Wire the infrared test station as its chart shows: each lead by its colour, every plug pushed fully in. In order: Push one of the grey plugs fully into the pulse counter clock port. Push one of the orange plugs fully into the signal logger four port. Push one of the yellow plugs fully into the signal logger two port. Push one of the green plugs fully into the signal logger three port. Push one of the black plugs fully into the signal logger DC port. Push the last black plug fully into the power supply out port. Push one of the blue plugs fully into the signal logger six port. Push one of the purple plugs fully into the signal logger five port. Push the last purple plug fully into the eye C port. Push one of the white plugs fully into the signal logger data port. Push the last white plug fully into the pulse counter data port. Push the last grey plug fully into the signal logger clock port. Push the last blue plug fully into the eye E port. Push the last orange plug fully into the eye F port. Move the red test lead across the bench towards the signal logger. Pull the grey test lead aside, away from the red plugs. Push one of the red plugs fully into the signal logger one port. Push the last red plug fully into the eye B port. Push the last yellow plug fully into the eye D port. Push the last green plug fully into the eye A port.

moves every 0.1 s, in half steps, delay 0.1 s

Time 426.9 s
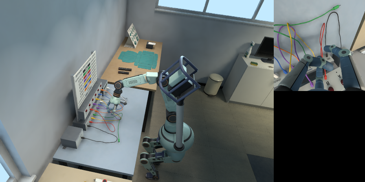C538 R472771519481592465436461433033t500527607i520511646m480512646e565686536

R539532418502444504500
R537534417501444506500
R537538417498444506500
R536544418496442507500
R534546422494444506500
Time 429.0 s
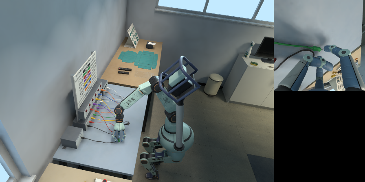C538 R491803477505590456510456411033t500527607i520511646m480512646e553693525

R501512503
R498506506
R498502511
R499500513
R499500513
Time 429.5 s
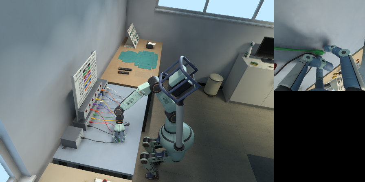C538 R491805479505590456510456411033t500527607i520511646m480512646e551694526

R498500511
R498500511
hold
R501504503
R500506500
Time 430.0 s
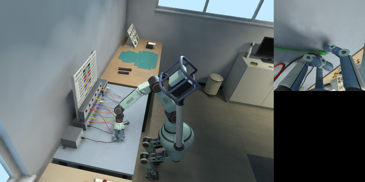C538 R491805482505590456510456411033t500527607i520511646m480512646e551694526

hold
R500504500
hold
Ri499499501
hold
Ri499498501
R498500499m500499500
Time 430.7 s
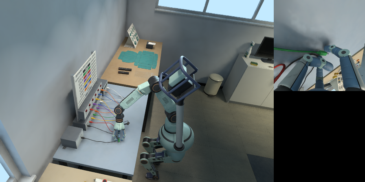C538 R491806482505590456510456411033t500527607i519512647m480512646e551694526

R497498498502498501500
R497498498i500498499
R498498499500498500500
Ri500500498
Ri500501499
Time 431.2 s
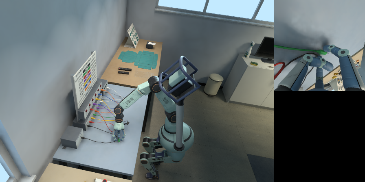C538 R490805482505590456512456411032t500527607i519509647m480512646e551694526

Ri493498501m506496501
Ri490495497m510494497
Ri490495497m511494496
Ri488493494m512493494
Ri489494495m512494494
Ri488496494m512495493
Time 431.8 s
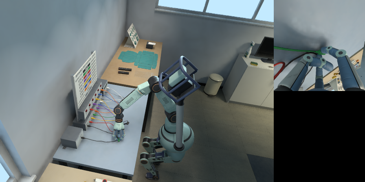C538 R490805482505590456512456411021t500527607i512506645m488507645e551694526

Ri489498495m513497494
Rm512498494
Rt500500498i489500495
Rt500499497
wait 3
R499470502500504500500
